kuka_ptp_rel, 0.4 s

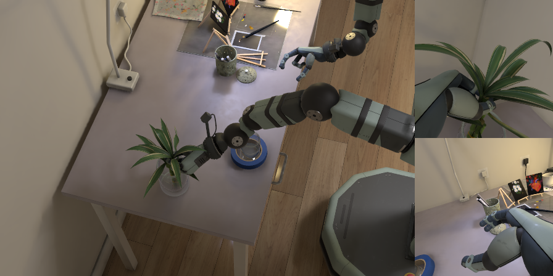R joints 102 37 15 128 -59 54 -26, 479 -123 148, 45 76 -47, 84 -54 -7, 57, tips 12 5 104, 20 74 105, 6 74 105, -9 34 56. L joints 103 -8 0 64 41 18 109, 736 281 181, 90 -8 -43, -9 -100 0, 0, tips 13 -34 104, 14 -43 105, 5 -37 58, -9 -34 52. Torso joints 726. Camera 345 965 1582, 19 -48 -86, -96 -29 -5

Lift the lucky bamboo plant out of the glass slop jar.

R: PTP_REL {A1 -0.04, A2 0.03, A3 -0.01, A4 0.03, A5 -0.12, A6 -0.02, A7 -0.13}
R: GRIP(57.3)
L: PTP_REL {A1 1.35, A2 -0.03, A3 0.22, A4 1.21, A5 0.03, A6 -0.09, A7 -0.07}
L: SET_ring({ring_x 0.0, ring_y -1.0, ring_z -0.7})
